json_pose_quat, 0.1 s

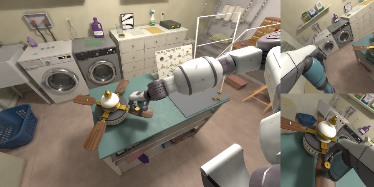R 527 -190 122, 0 -2 -100, 89 45 -1, 30, tips 22 33 153, 34 83 154, 9 83 155. L 454 477 558, 0 0 -100, -100 0 0, 119, tips 21 14 152, 30 -130 154, 6 -130 154. Base. Head -25 46. Camera 150 -35 685, 63 -29 -72, -42 -91 0
{"right": {"position": [0.527, -0.190, 0.122], "rotation": [0.007, 0.526, 0.851, -0.009], "gripper": 0.030, "thumb": [0.022, 0.033, 0.153], "index": [0.034, 0.083, 0.154], "middle": [0.009, 0.083, 0.155]}, "left": {"position": [0.454, 0.477, 0.558], "rotation": [0.001, -0.707, 0.707, -0.001], "gripper": 0.119, "thumb": [0.021, 0.014, 0.152], "index": [0.030, -0.130, 0.154], "middle": [0.006, -0.130, 0.154]}, "base": [0.000, 0.000, 0.000], "head": [-0.437, 0.804]}

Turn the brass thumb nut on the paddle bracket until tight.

{"right": {"position": [0.529, -0.189, 0.123], "rotation": [0.003, 0.398, 0.917, 0.001], "gripper": 0.029}, "base": [0.000, 0.000, 0.001], "head": [-0.436, 0.804]}
